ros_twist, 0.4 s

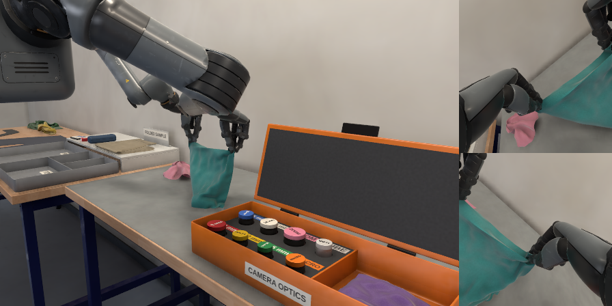R 597 -97 179, 9 1 -100, 99 10 9, 0, tips 16 39 124, 24 50 125, 6 46 124, -14 42 56. L 591 99 183, 9 -1 -100, -99 7 -9, 0, tips 16 -40 124, 24 -48 124, 6 -52 126, -14 -43 56. Camera -159 -885 397, 67 71 -21, 73 -68 0

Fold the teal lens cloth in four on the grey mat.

right_twist: {linear: {x: 0.010, y: 0.023, z: 0.108}, angular: {x: 0.02, y: -0.04, z: -0.04}}
right_gripper: {position: 0.000}
right_thumb: {thumb_x: 0.000, thumb_y: 0.000, thumb_z: 0.000}
right_index: {index_x: 0.000, index_y: 0.000, index_z: 0.000}
right_middle: {middle_x: 0.000, middle_y: 0.000, middle_z: 0.000}
right_ring: {ring_x: 0.000, ring_y: 0.000, ring_z: 0.000}
left_twist: {linear: {x: 0.028, y: 0.025, z: 0.108}, angular: {x: -0.01, y: -0.04, z: -0.05}}
left_gripper: {position: 0.000}
left_thumb: {thumb_x: 0.000, thumb_y: 0.000, thumb_z: 0.000}
left_index: {index_x: 0.000, index_y: 0.000, index_z: 0.000}
left_middle: {middle_x: 0.000, middle_y: 0.000, middle_z: 0.000}
left_ring: {ring_x: 0.000, ring_y: 0.000, ring_z: 0.000}
